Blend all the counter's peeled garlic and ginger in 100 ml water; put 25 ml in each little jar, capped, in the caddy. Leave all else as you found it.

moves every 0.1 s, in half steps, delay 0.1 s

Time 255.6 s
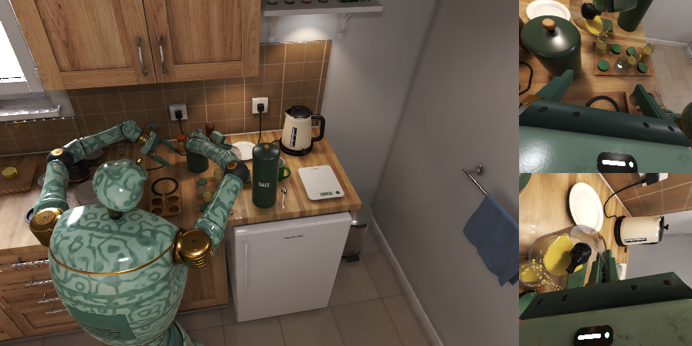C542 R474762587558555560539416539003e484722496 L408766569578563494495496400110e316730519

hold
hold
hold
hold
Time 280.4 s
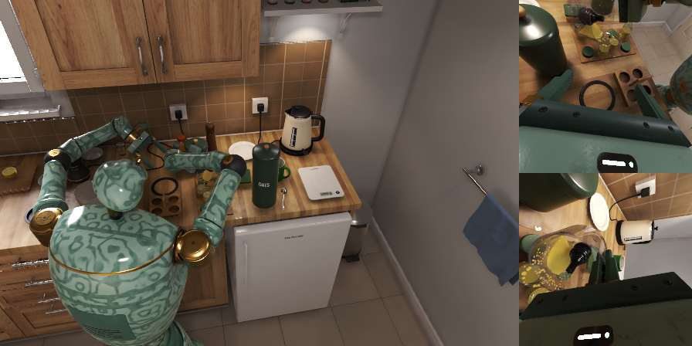C542 R454760566557546568530411535003e482713495 L395766564573563474470495405110e314730519

hold
hold
hold
hold
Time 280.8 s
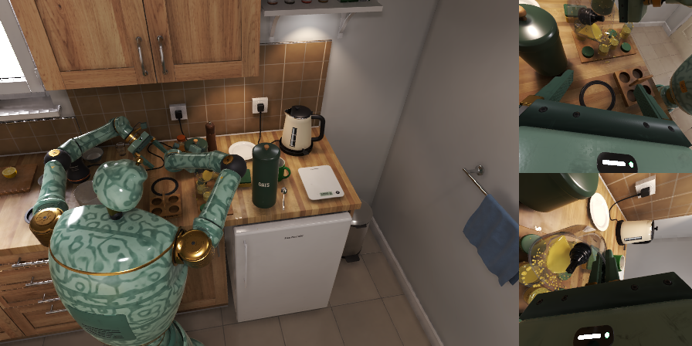C542 R454760566557546568530411535003e482713495 L395766564573563474470495405110e314730519

hold
hold
hold
hold
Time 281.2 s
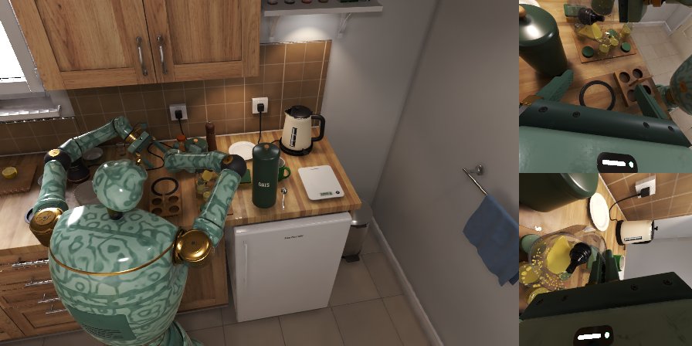C542 R454760566557546568530411535003e482713495 L395766564573563474470495405110e314730519

hold
hold
hold
hold
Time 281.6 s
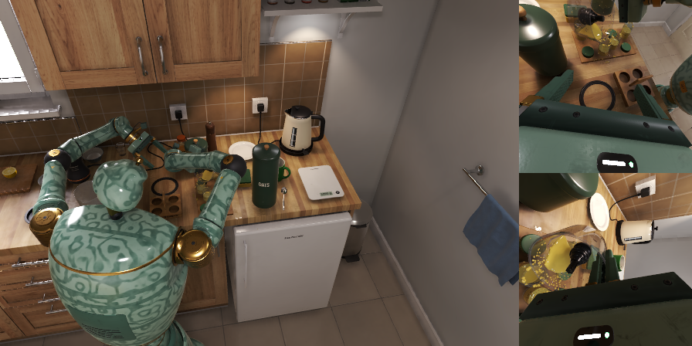C542 R454760566557546568530411535003e482713495 L395766564573563474470495405110e314730519

hold
hold
hold
hold
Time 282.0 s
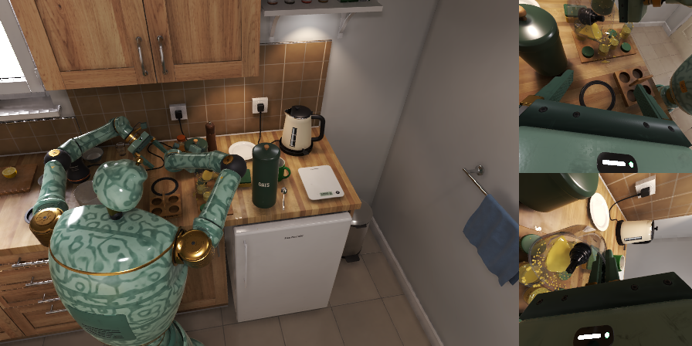C542 R454760566557546568530411535003e482713495 L395766564573563474470495405110e314730519

hold
hold
hold
hold
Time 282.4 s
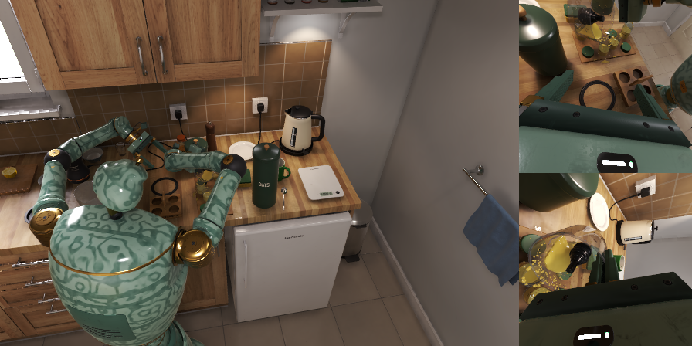C542 R454760566557546568530411535003e482713495 L395766564573563474470495405110e314730519

hold
hold
hold
hold
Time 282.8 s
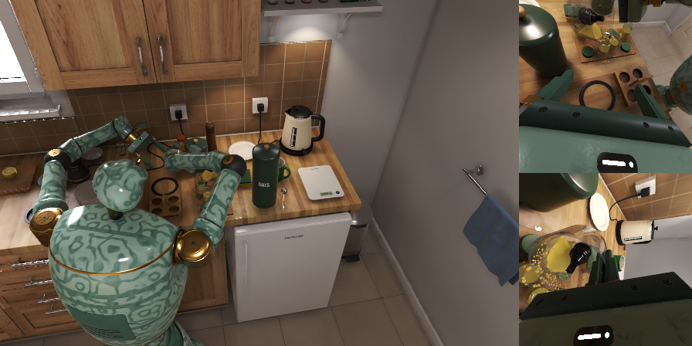C542 R454760566557546568530411535003e482713495 L395766564573563474470495405110e314730519

hold
hold
hold
hold
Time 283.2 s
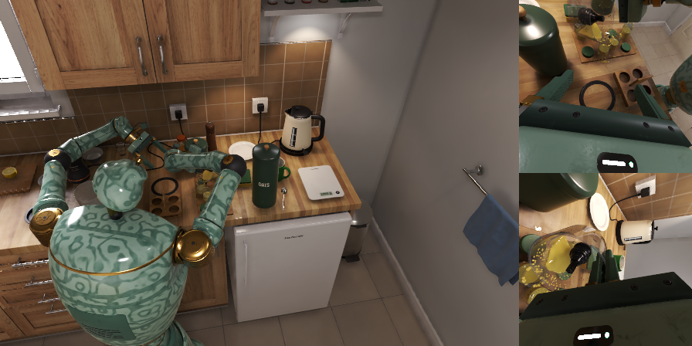C542 R454760566557546568530411535003e482713495 L395766564573563474470495405110e314730519

hold
hold
hold
hold
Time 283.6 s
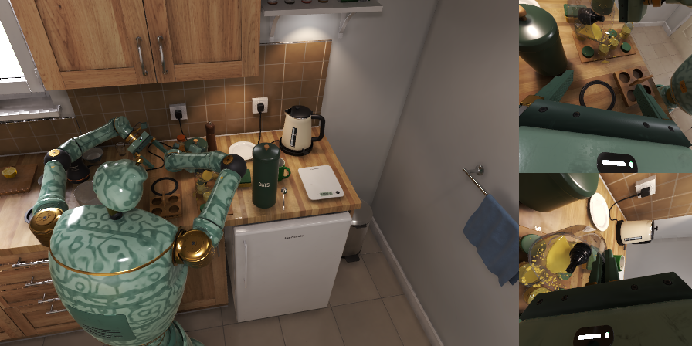C542 R454760566557546568530411535003e482713495 L395766564573563474470495405110e314730519

hold
hold
hold
hold
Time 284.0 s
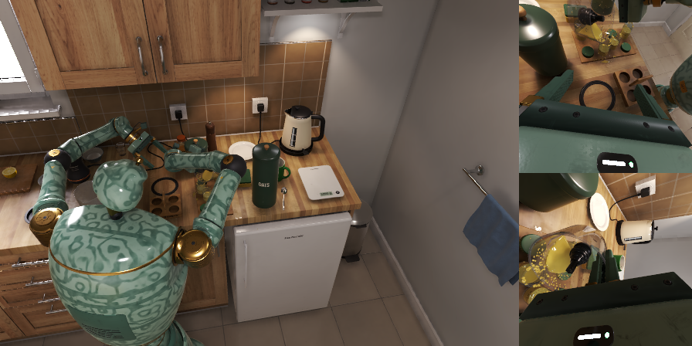C542 R454760566557546568530411535003e482713495 L395766564573563474470495405110e314730519

R499492499500500503500 L497492500
R496454499498504513500 L486464503
R489416494497510525500 L473432507
R468410490495516541500 L464412509
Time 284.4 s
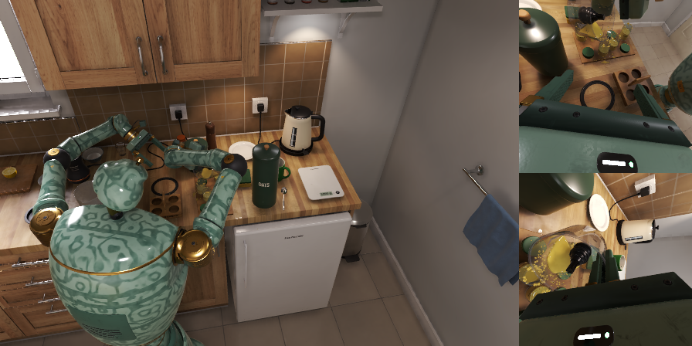C542 R453752566555553565540415535003e483709493 L392759565573563474470495405110e313726518

R444430485495524552500 L463410508
R421462484493528556500 L464414509
R407484481491532556500 L466420511
R401502478489536555500 L479448507
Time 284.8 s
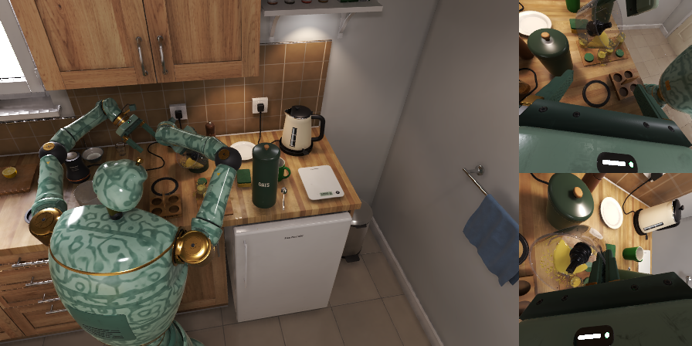C542 R438743563541575552575440528003e474702493 L385741567573563474470495405110e314718517

R401514478488538554500 L494478500
R411538480486538549500
R425558483484540546500
R444576485479544545500
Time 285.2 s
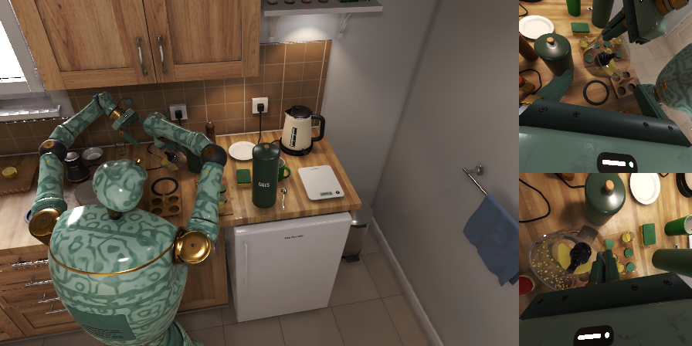C542 R419750559523591535596473507003e463704496 L384739567573563474470495405110e315717517

R462586487477546542500e494544517
R473594487475546541500e505550517
R480596488474546536500e510556516
R485600490475540529500e507560516
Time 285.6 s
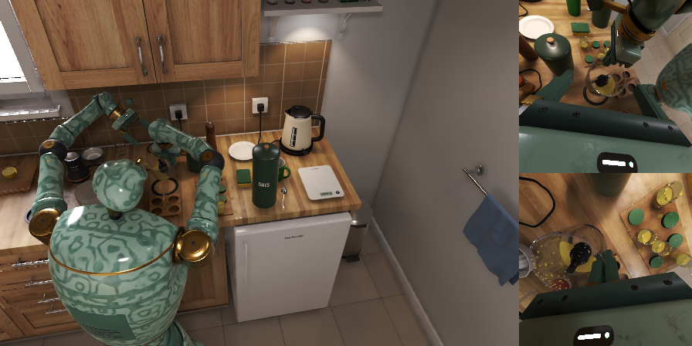C542 R412769557503599513597500476003e463715499 L384739567573563474470495405110e315717517

R489598491480532522500
R494562494490518513500 L499498499
hold
R499498499500500500500
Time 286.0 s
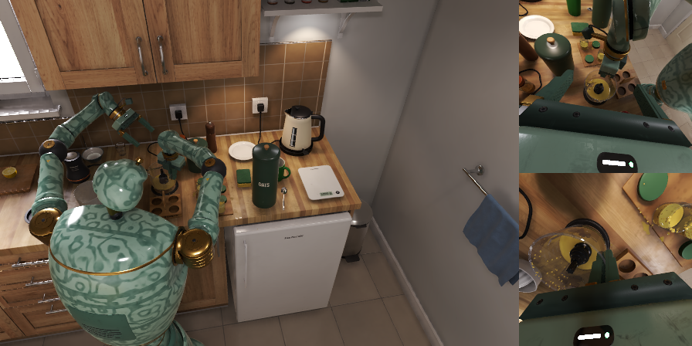C542 R411783556494600504592507461003e463723501 L384739568573563474470495405110e315717517

hold
hold
hold
R501496499500500503500
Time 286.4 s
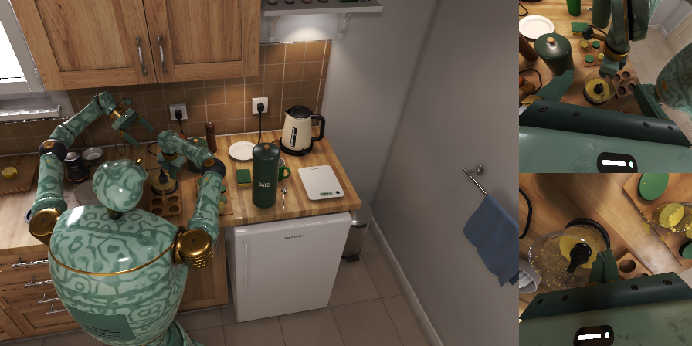C542 R411783556495600504592506461003e463723501 L384739568573563474470495405110e315717517

hold
hold
hold
hold
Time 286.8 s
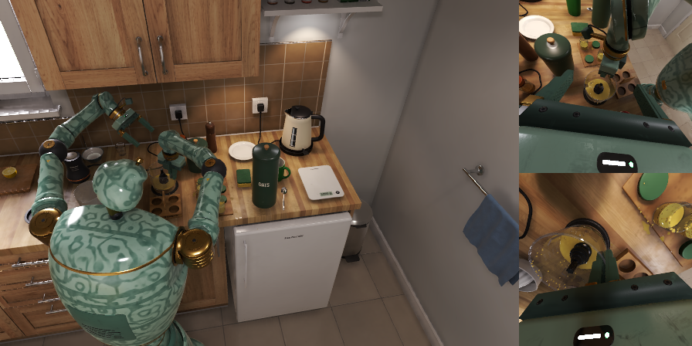C542 R411783556494600503592507461003e463723501 L384739568573563474470495405110e315717517

hold
hold
hold
hold
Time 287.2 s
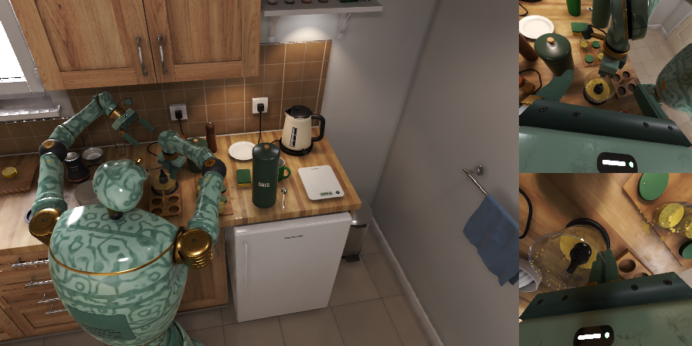C542 R411783556494600504592507461003e463723501 L384739568573563474470495405110e315717517

hold
hold
R499514501
R497530506
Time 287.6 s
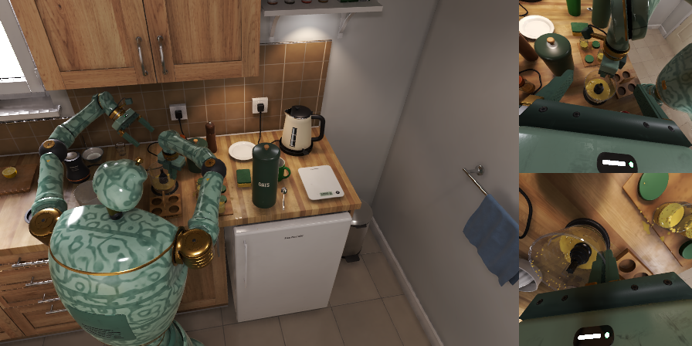C542 R411784556494600504592507461003e463724502 L384739568573563474470495405110e315717517

R499534504
R499524501
R501512499
hold
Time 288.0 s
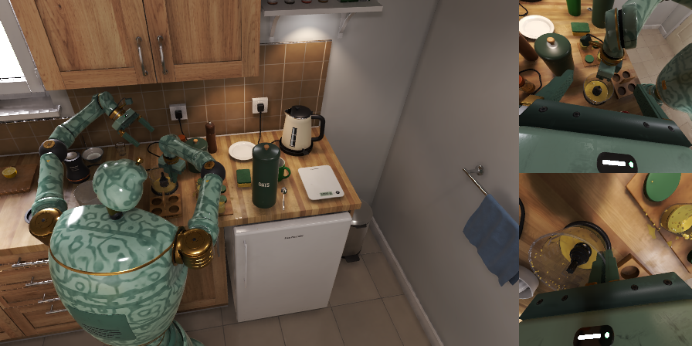C542 R411789557494600504592507461003e462727502 L384739568573563474470495405110e315717517

hold
hold
hold
hold
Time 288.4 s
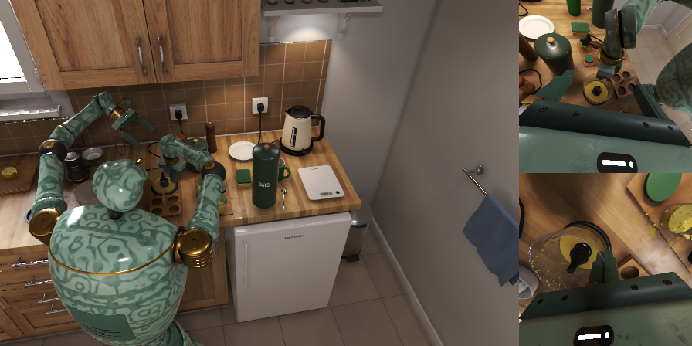C542 R411789557493600504592507461003e463727502 L384739568573563474470495405110e315717517

hold
hold
hold
hold
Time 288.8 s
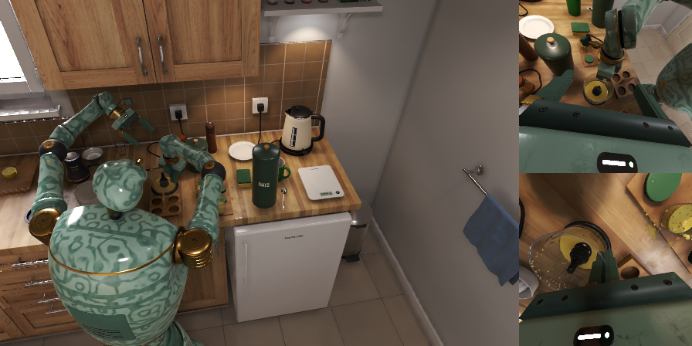C542 R411789557493600504592507461003e463727502 L384739568573563474470495405110e315717517

hold
hold
hold
hold
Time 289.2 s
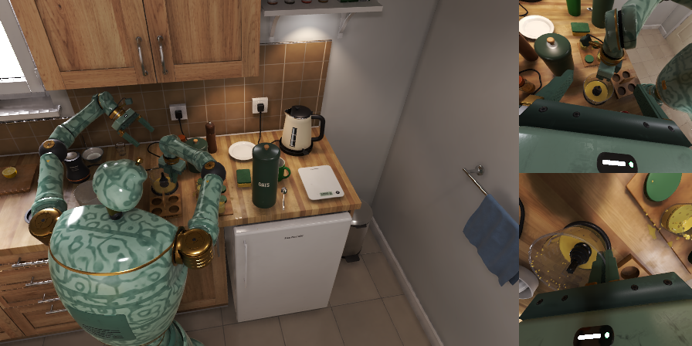C542 R411789557493600504592507461003e463727502 L384739568573563474470495405110e315717517

hold
hold
hold
hold
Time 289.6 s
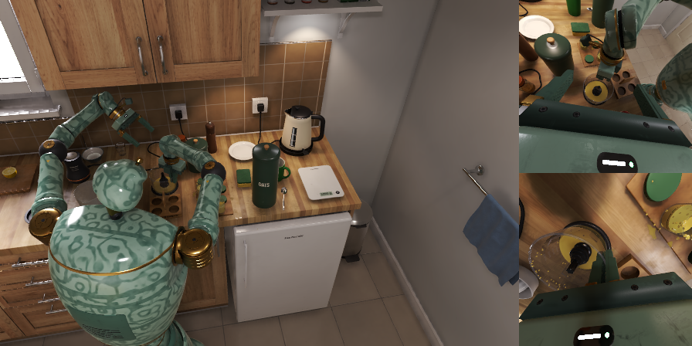C542 R411789557493600504592508461003e463727502 L384739568573563474470495405110e315717517

hold
hold
hold
hold
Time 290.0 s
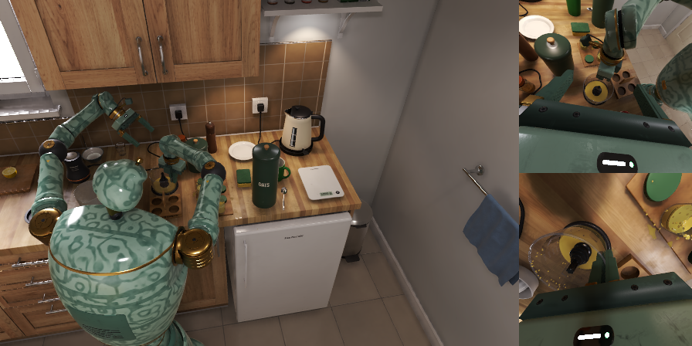C542 R411789557493600504592508461003e463727502 L384739568573563474470495405110e315717517

hold
hold
hold
hold
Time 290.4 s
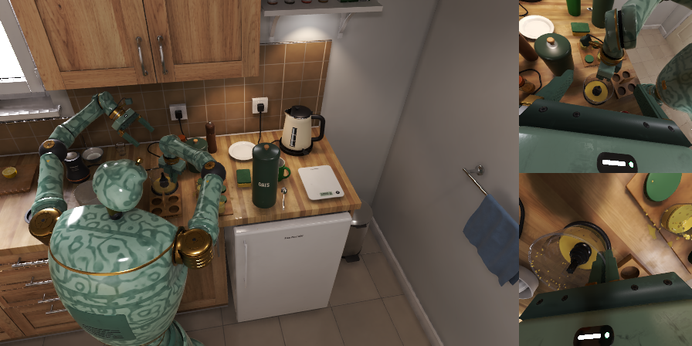C542 R411789557493600504592507461003e463727502 L384739568573563474470495405110e315717517

hold
hold
hold
hold
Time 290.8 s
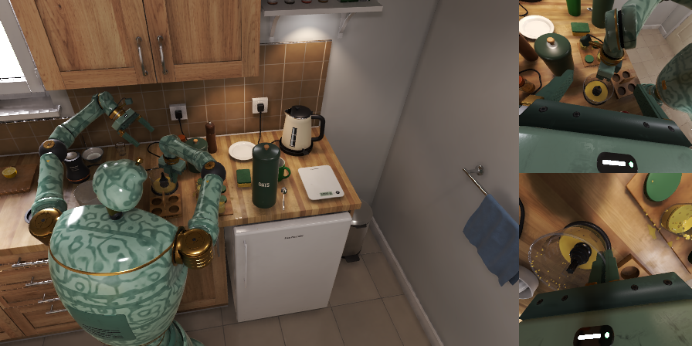C542 R411789557493600504592507461003e463727502 L384739568573563474470495405110e315717517

hold
hold
hold
hold
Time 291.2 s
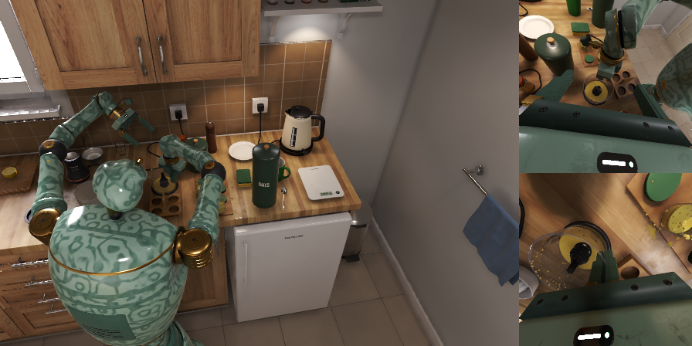C542 R411789557493600504592507461003e463727502 L384739568573563474470495405110e315717517

hold
hold
hold
hold
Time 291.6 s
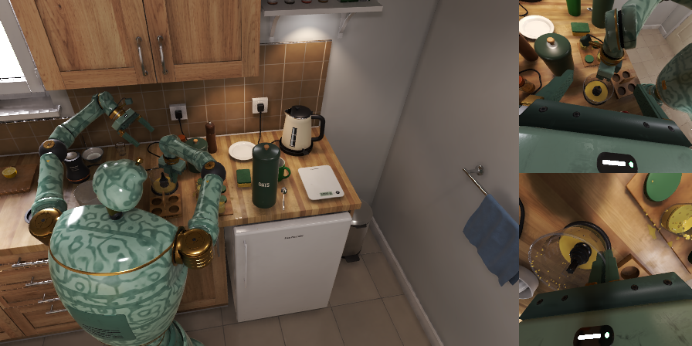C542 R411789557493600504592507461003e463727502 L384739568573563474470495405110e315717517

hold
R499500499500500500532 L497498494500498500500
R499502499 L485494473501486501500
Re499502501 L470488449501472504500e389490451
